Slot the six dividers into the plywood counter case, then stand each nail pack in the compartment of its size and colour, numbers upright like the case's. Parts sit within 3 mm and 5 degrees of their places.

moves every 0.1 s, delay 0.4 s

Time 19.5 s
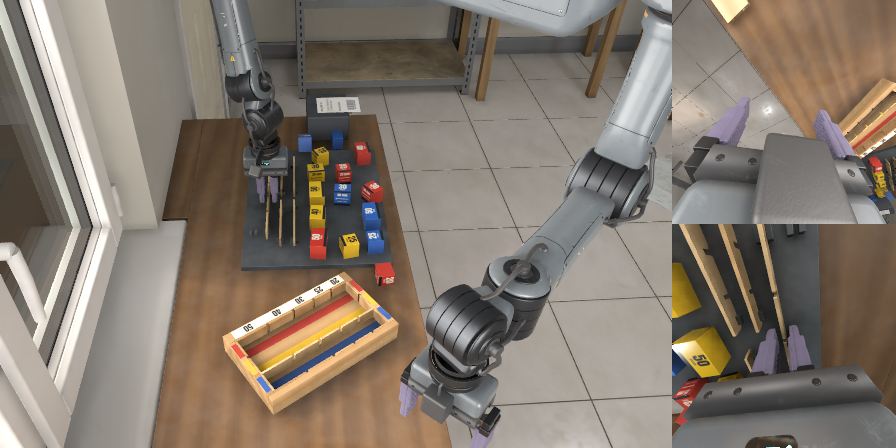C542 R464735535500600500400500495017e447593553 L537692362500600500423500564094e598640428

R500500500
hold
hold
hold
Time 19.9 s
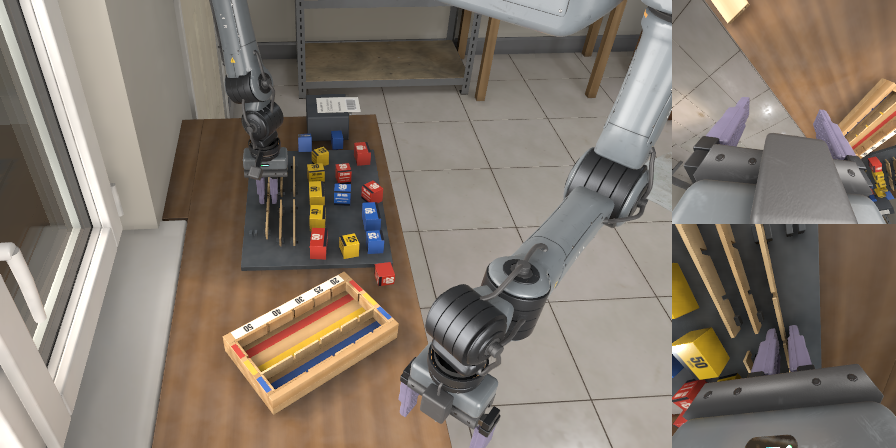C542 R464735535500600500400500496013e447593553 L537692362500600500423500564094e598640428

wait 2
R500493500
R500485500
R499472501
R500461498500501500500
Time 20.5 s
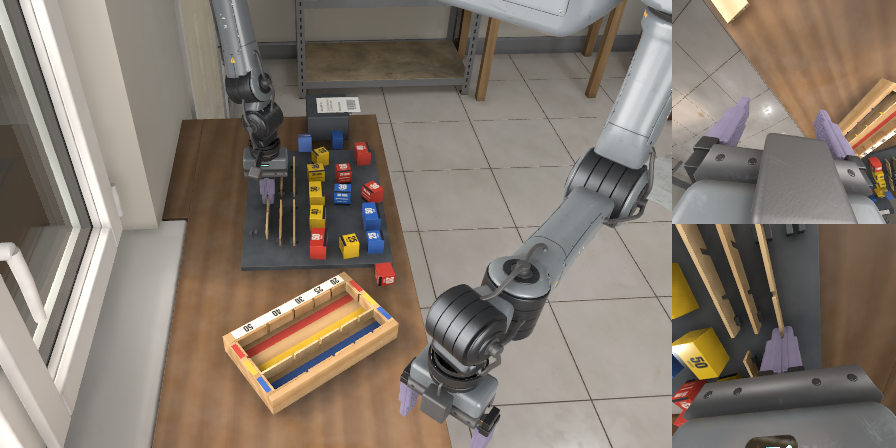C542 R464735535500600500400500495003e447593553 L537692362500600500423500564094e598640428

R503462489500504500500
R506472477500507500500
R511486459500511500500
R514496445500516500500
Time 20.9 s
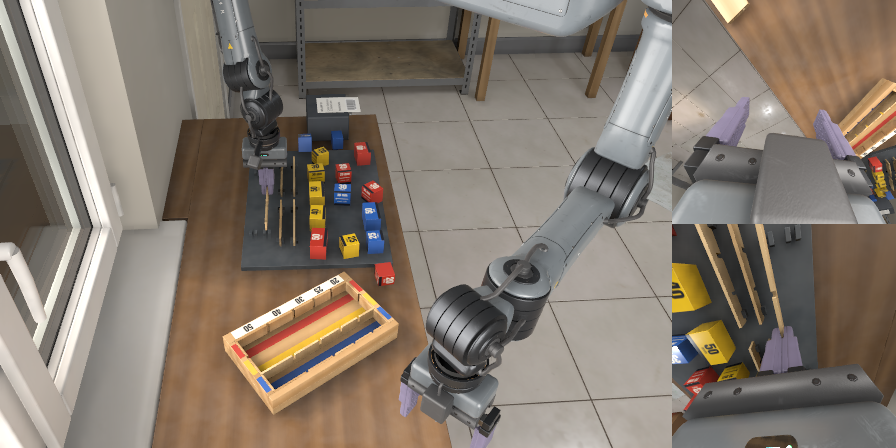C542 R464723534499600500400499496003e445583558 L537692362500600500423500564094e598640428

R516500438500518500500
R516500437500518500500e494528463
R517500437500518500500
R516500436500518500500
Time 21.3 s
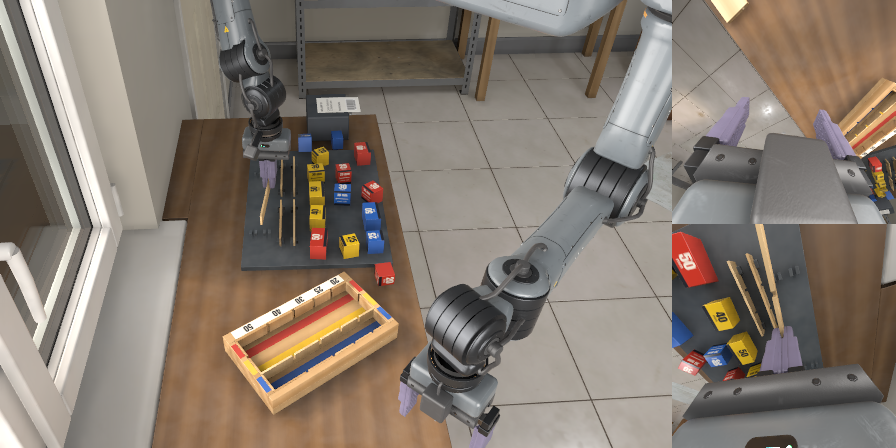C542 R468716518499600500401499513003e444583556 L537692362500600500423500564094e598640428

R516500437500518500500
R516500437500519500500
R516500437500519500500
R517500437500519500500
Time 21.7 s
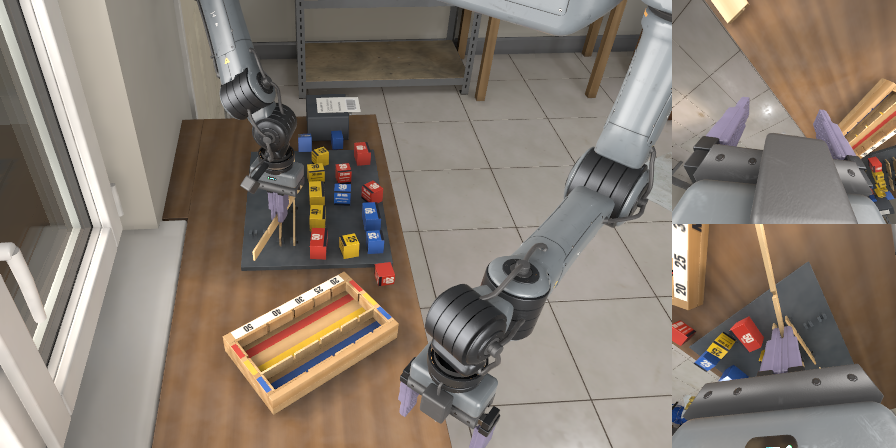C542 R476716490499600500408500540003e442596538 L537692362500600500423500564094e598640428

R517501438500518500500
R515503440500517500500
R512512450500515500500
R510521465500511500500
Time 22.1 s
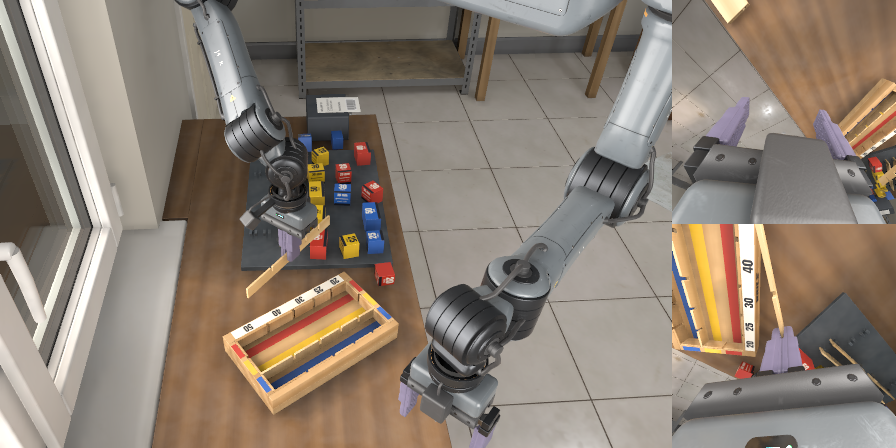C542 R483716462499600500423500564003e447609517 L537692362500600500423500564094e598640428

R506523482500506500500
R501518494
R499510499
hold
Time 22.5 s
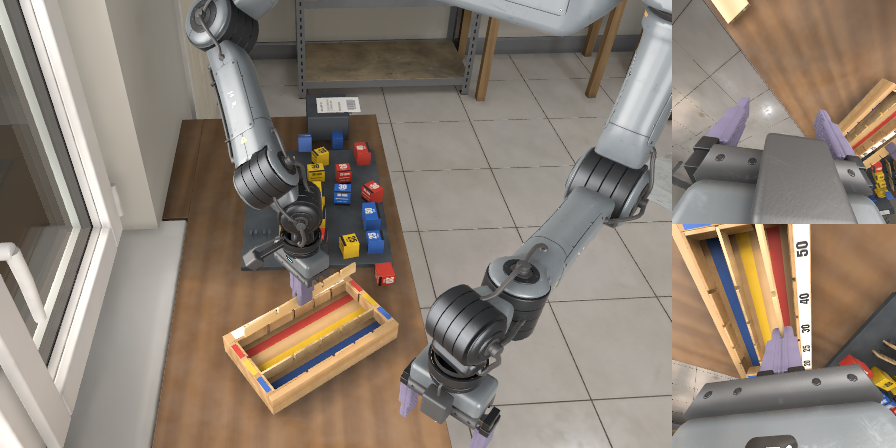C542 R489721439500600500439499580003e457617498 L537692362500600500423500564094e598640428

hold
hold
hold
hold
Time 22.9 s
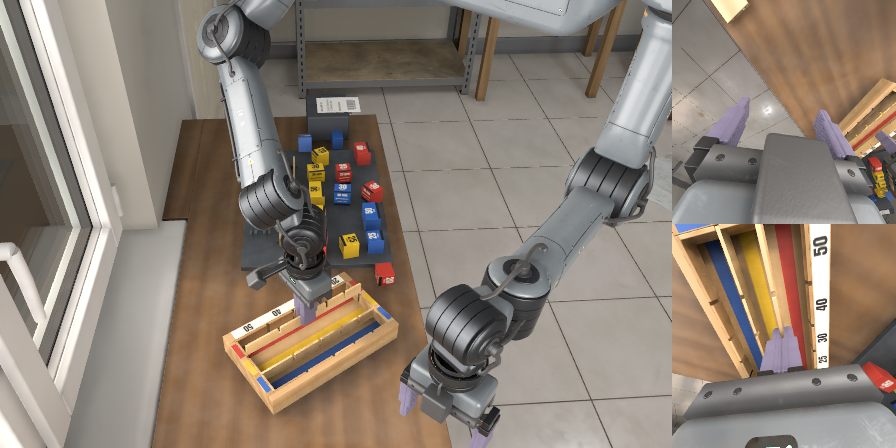C542 R489726438500600500441500581003e460619496 L537692362500600500423500564094e598640428

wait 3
R500501500
R500503500
R501507500
R501510500
R500511500
R500512500
R500511500
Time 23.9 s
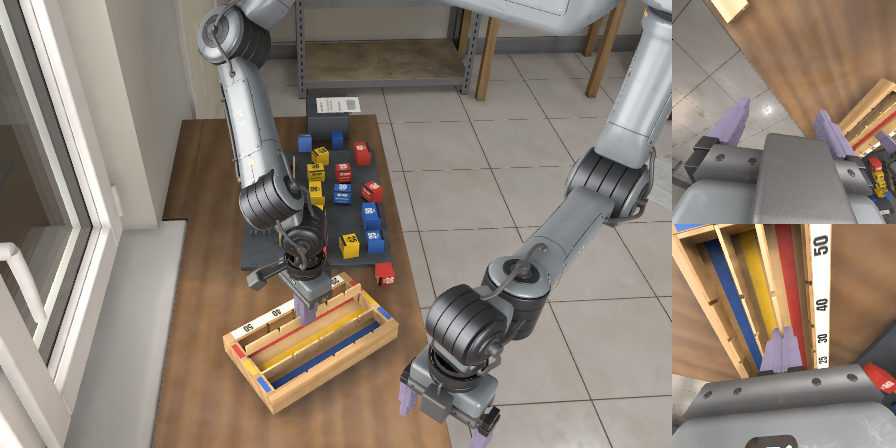C542 R489727438500600500441500580003e460619496 L537692362500600500423500564094e598640428

R500509500
R500505500
R500502500
hold
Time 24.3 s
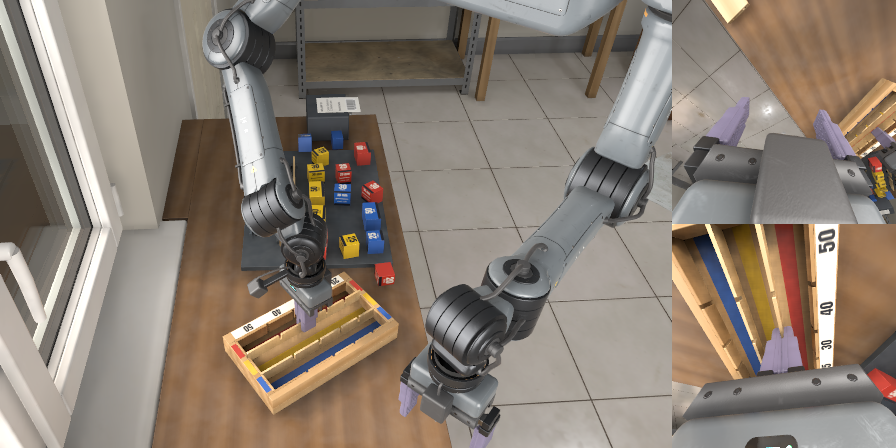C542 R489732438500600500441499580003e463621495 L537692362500600500423500564094e598640428

hold
R500501500500500500510
hold
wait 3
R500500500
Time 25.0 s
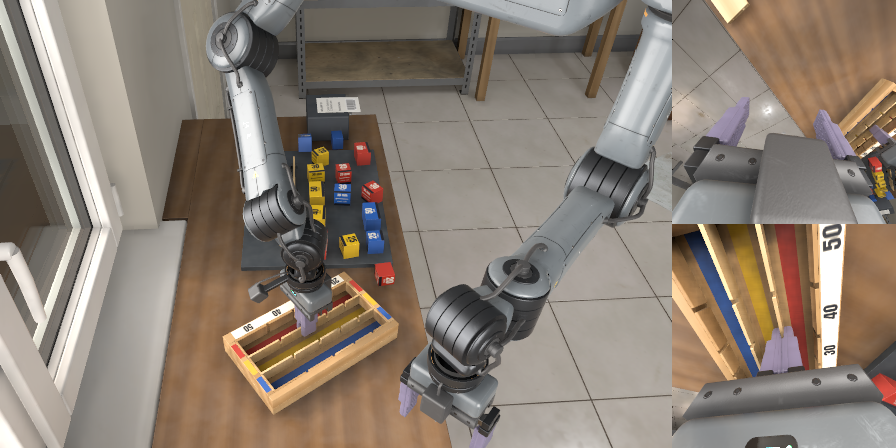C542 R489734438500600500441500581003e463621495 L537692362500600500423500564094e598640428

hold
hold
hold
R500499500
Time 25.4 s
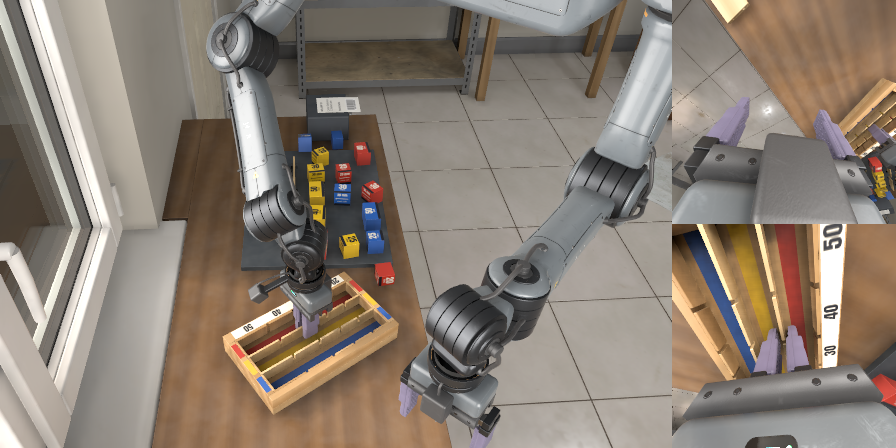C542 R489734438500600500441500581013e463621494 L537692362500600500423500564094e598640428

R500494500
R500486500
R499472500
R499463503500499500504
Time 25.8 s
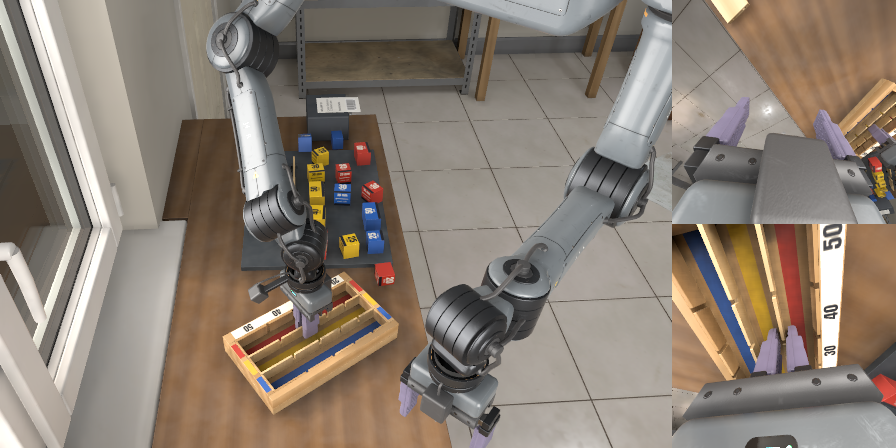C542 R489734438500600500441500581013e463621495 L537692362500600500423500564094e598640428

R497469515500494500500
R494482529500489500500
R490492546500484500500
R487498558501479500500e477480541
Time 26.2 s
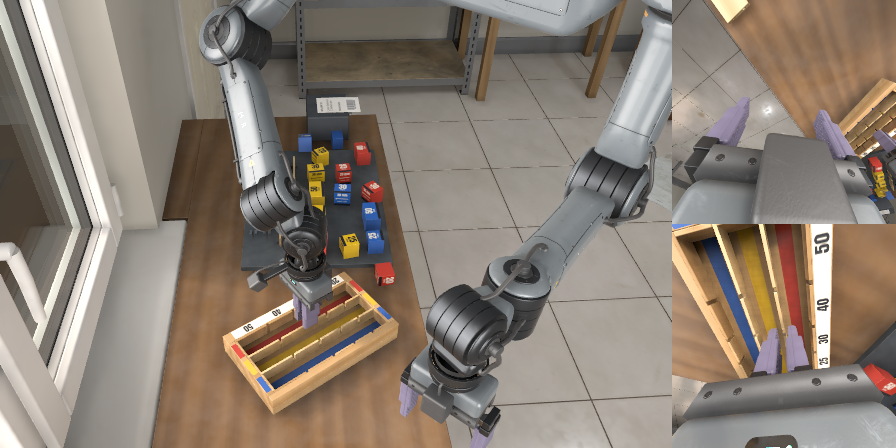C542 R489723438500600500440500580013e458618498 L537692362500600500423500564094e598640428

R486500564501477500500e479476544
R486500563500477499500
R487501564500476499500
R487501564500476500500
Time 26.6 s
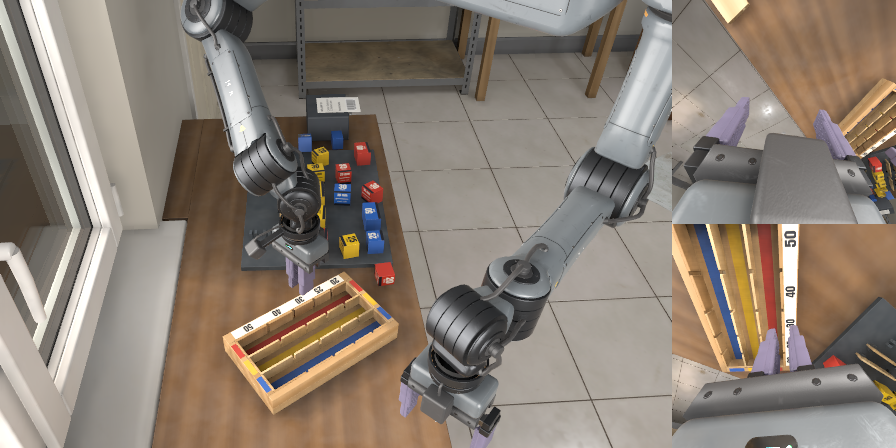C542 R485718457499600500423499564017e449611512 L537692362500600500423500564094e598640428

R487500563500476500500
R486500562500477500500
R488503557500479500500
R490508548500482500500
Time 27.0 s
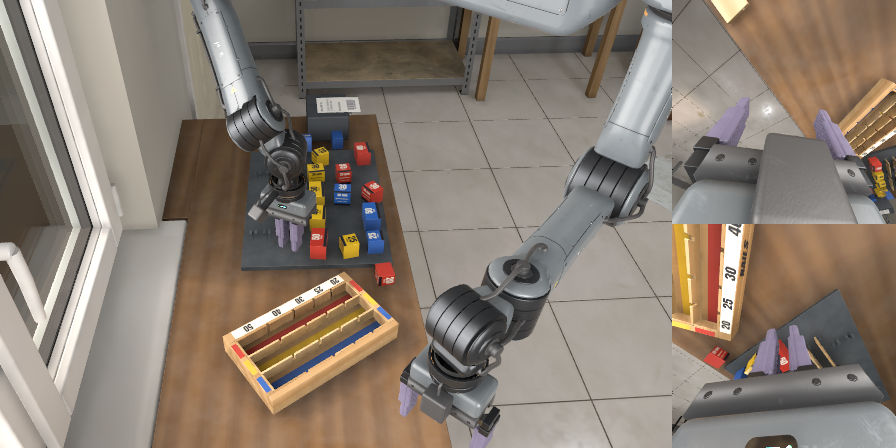C542 R479718485500600500405500532017e443599533 L537692362500600500423500564094e598640428

R494515529500488500500
R497519513500494500500
R499513503
R500505501
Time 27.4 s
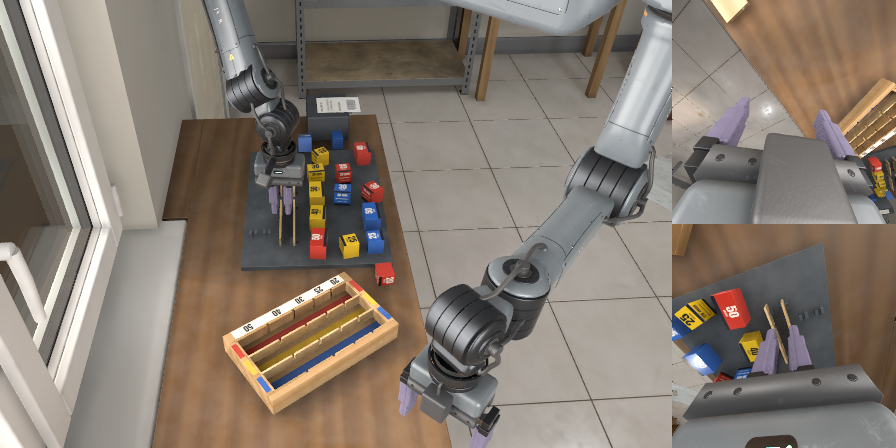C542 R473719510500600500400500501017e443589548 L537692362500600500423500564094e598640428

hold
hold
hold
hold
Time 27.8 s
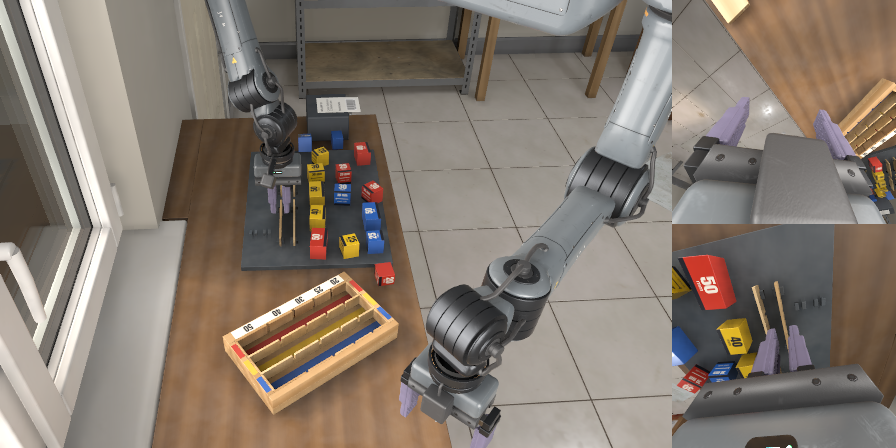C542 R473725514500600500400500495017e444591548 L537692362500600500423500564094e598640428

hold
R500504500
R500510500
R500517500
R499523500
R500519500
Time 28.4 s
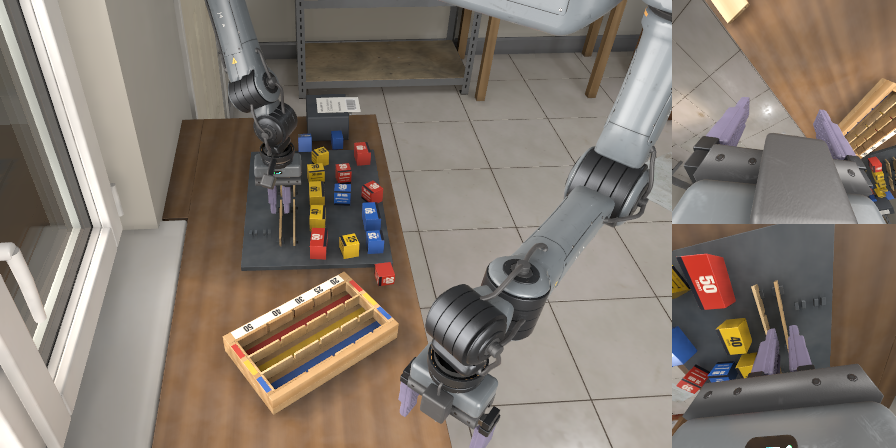C542 R473725514500600500400500495017e444592547 L537692362500600500423500564094e598640428

R500512500
hold
R500501500
hold
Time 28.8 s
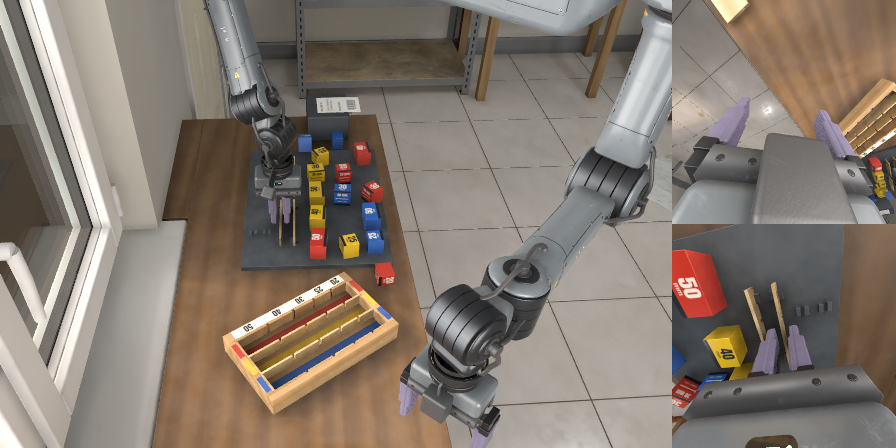C542 R473734514500600500400500495017e446598544 L537692362500600500423500564094e598640428

R500500500500500499483
hold
hold
R500500500
hold
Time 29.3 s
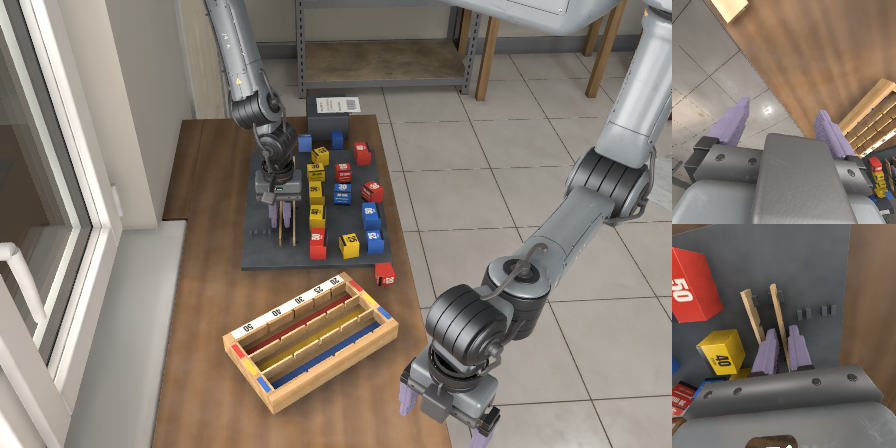C542 R473735514500600500400500495017e446599543 L537692362500600500423500564094e598640428

hold
hold
hold
R500494500
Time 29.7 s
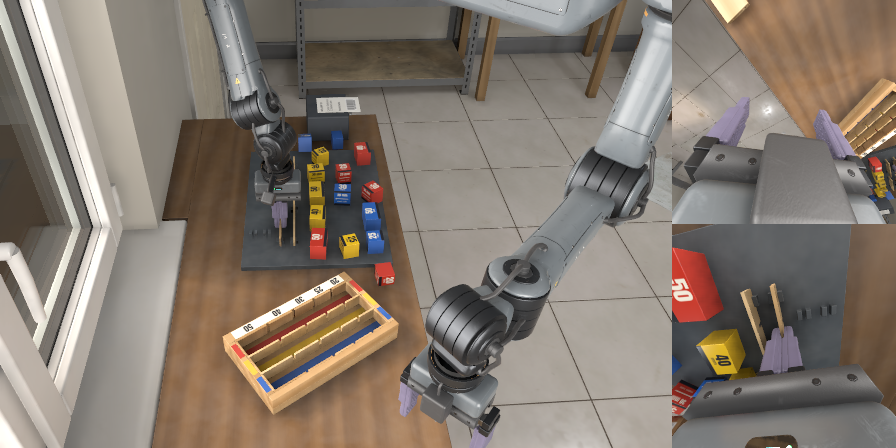C542 R472735514500600500400500495003e446599543 L537692362500600500423500564094e598640428

R500485500
R500471500
R501461498
R505463490500498500500
R512472479500495500500
R521485463500491500500e495509479
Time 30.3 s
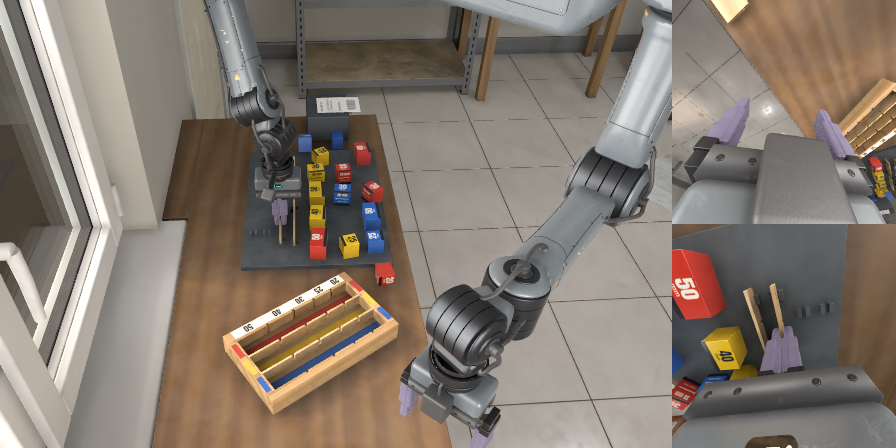C542 R473730514500600500400500495003e444594546 L537692362500600500423500564094e598640428

R527496450500487500500e495523461
R530500444500486500500
R532500443500486500500
R532500443500486500500
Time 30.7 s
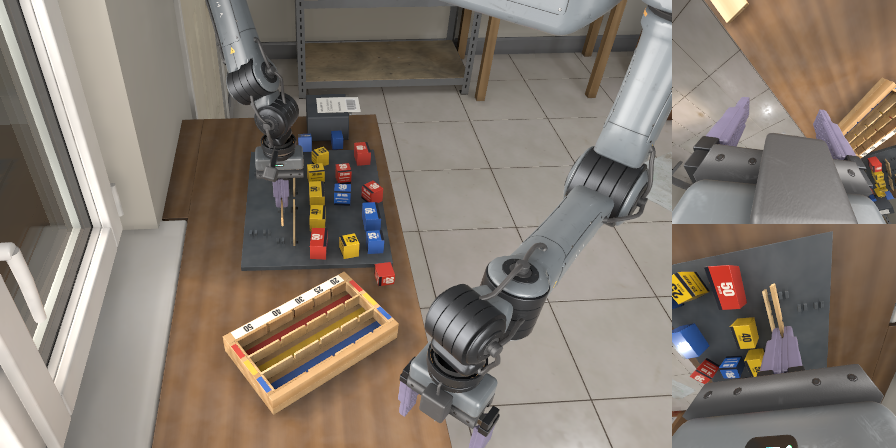C542 R476716508500600500400500490003e442590546 L537692362500600500423500564094e598640428

R532500443501486500500
R531500443500486500500
R531501444500486500500
R529506449500486500500
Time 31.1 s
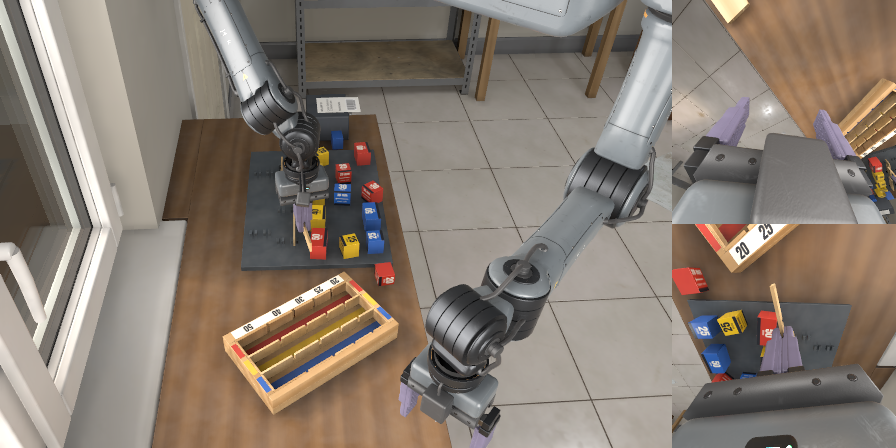C542 R490716483500600499405500469003e443603523 L537692362500600500423500564094e598640428

R525512455500488500500
R516520471500493500500
R508524486500497500500
R502518497
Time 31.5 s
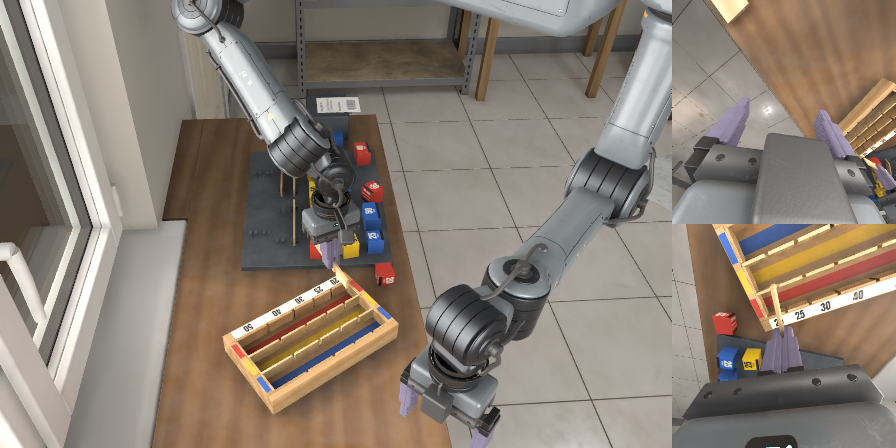C542 R504716458500600500414500449003e453612498 L537692362500600500423500564094e598640428

R500507499
R500502500
hold
hold
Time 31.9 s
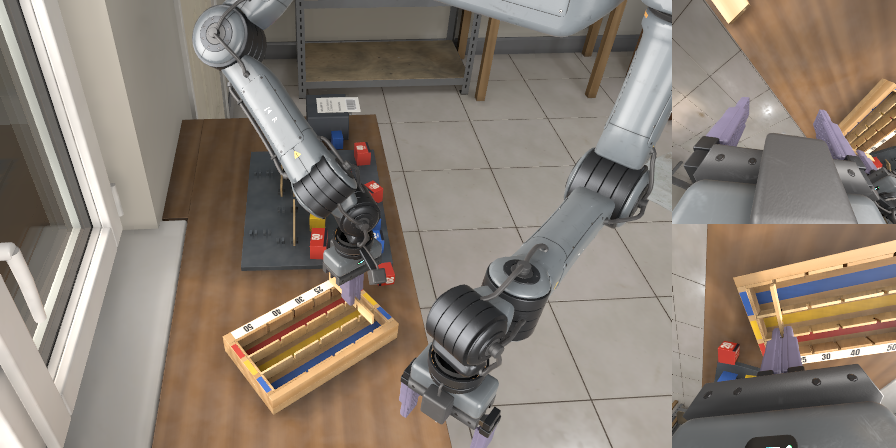C542 R510725447500600500419500441003e460617489 L537692362500600500423500564094e598640428

hold
hold
hold
hold
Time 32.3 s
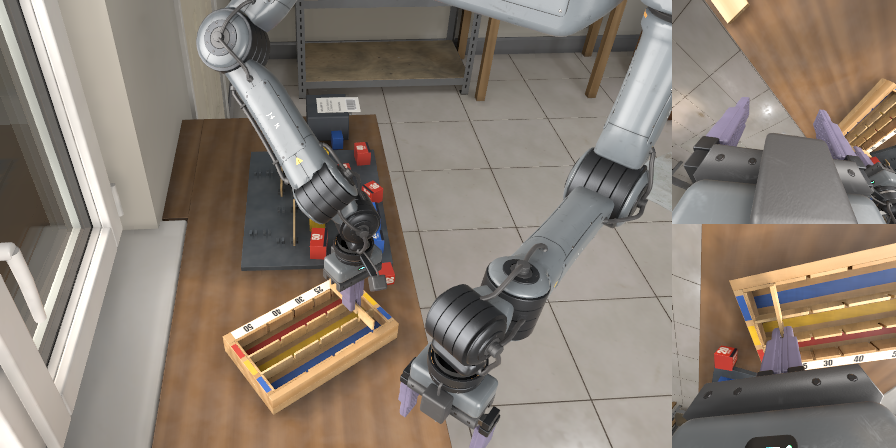C542 R510726446500600500419500441003e460617489 L537692362500600500423500564094e598640428

R500494500 L499499503499501502460
R499485500 L497498508498501504460
R499471500 L494498520496503509460
R499459500 L491496531494505515460
R500453501 L489494539492507519460
R500451501 L488492541490507520500
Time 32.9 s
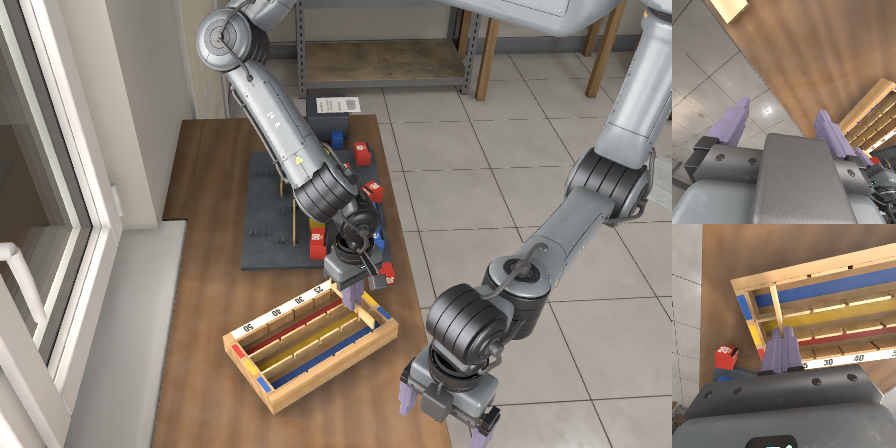C542 R510724447500600500419500441003e459616490 L536692363498600499423499564094e599641430

R500450499500501500500e487477486 L487490542489507520500e540492544
R499451498500504500500e485465476 L487490541488507520500e548489534
R496451497501512500500e484457472 L487490541488506521500
R492452497501522500500e485451473 L487489543488506521500
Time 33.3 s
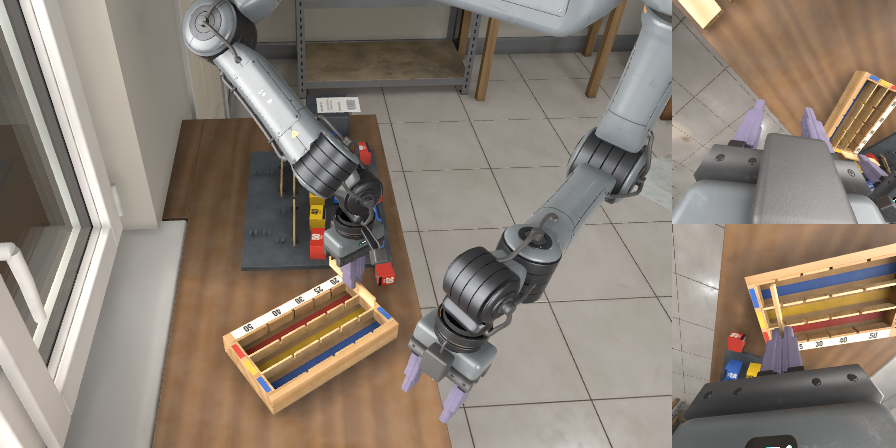C542 R510705447500600500419500441003e453610490 L532689377474596490430489571040e609641452

R489457495501530500500e486447477 L488489544487506520500
R487465494501535500500e490446480 L488489543486505520500
R488479494501538500500e494457486 L488488543486505520500
R488492494501538500500e496471493 L489487543486504520500
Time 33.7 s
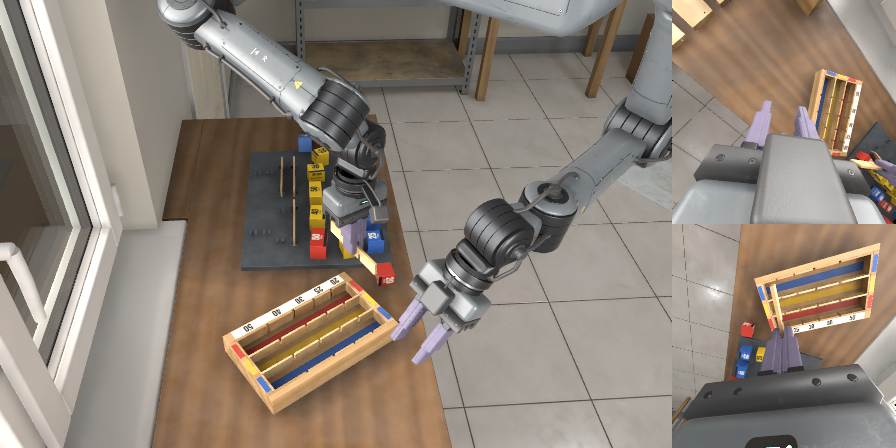C542 R509684446501600499412500452003e446592479 L526685396445580478442483580036e630635465

R487499493500538500500e496482499 L490487543485503520500
R487500493500538500500 L490487543485503519500
R487500493500537500500 L490487543485503519500
R487500493500537500500 L491487542485502519500
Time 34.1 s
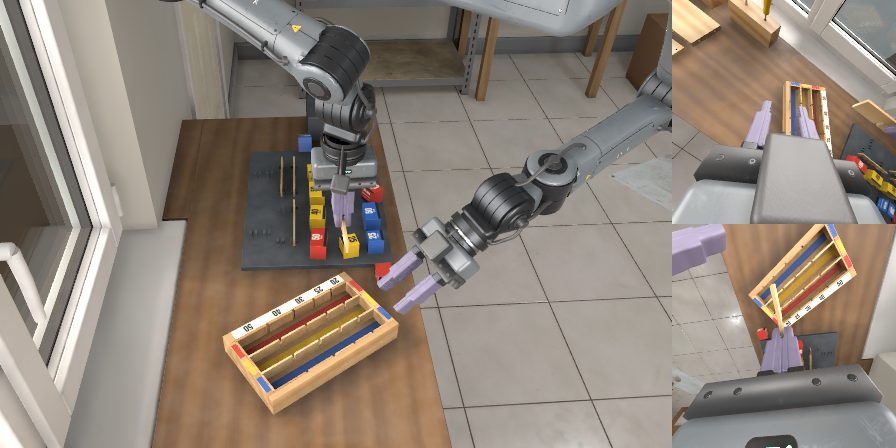C542 R503671443500600500400500504003e443573473 L521679415422555469454485588036e641626476

R487500493500537500500 L492488538486501517500
R488500494500536501500 L493490531489500514500
R490500494500530501500 L496493519493500509500
R493500496500521500500 L498496508497501504500
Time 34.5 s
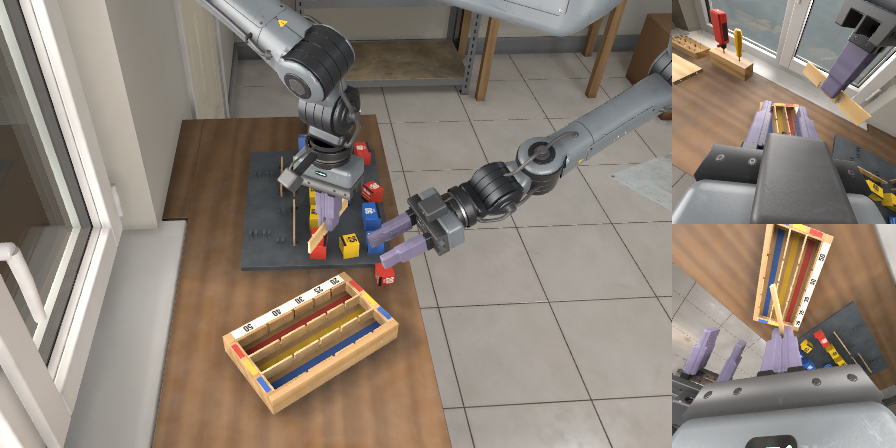C542 R498671440500600500419500558003e441573477 L517674434410522464461493592036e644622480

R497500497500512500500
R499500499 L500500500
hold
hold
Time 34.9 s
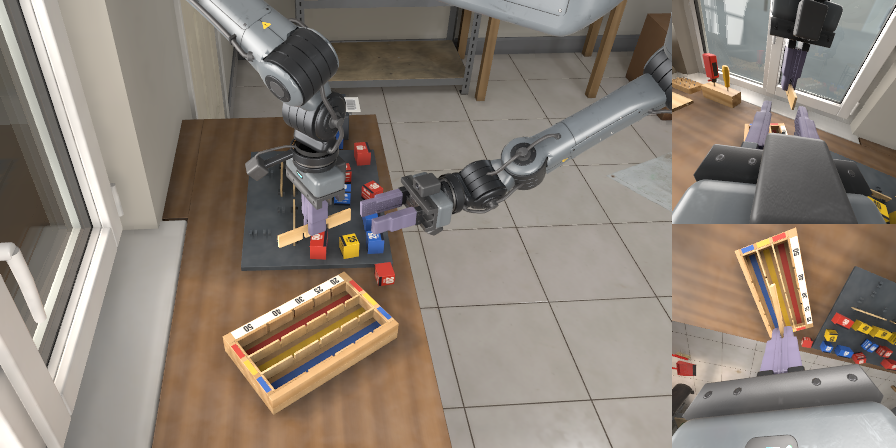C542 R493671438500600500456500590003e440574479 L514670446407501462462500593036e642623480

hold
hold
hold
L498500499
L495500498
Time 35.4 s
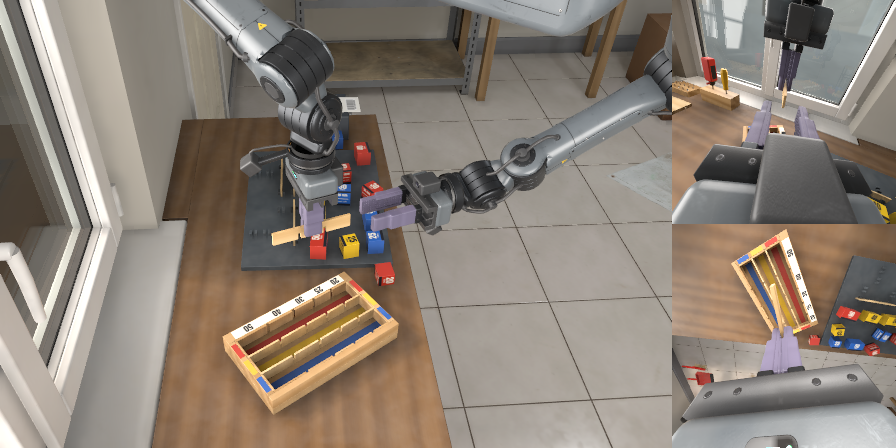C542 R492671437499600500462499593003e440575479 L514670446407500463463500593036e642623480

L489500496
L484500494
L479500492
L478500491
L480499492
L485500494
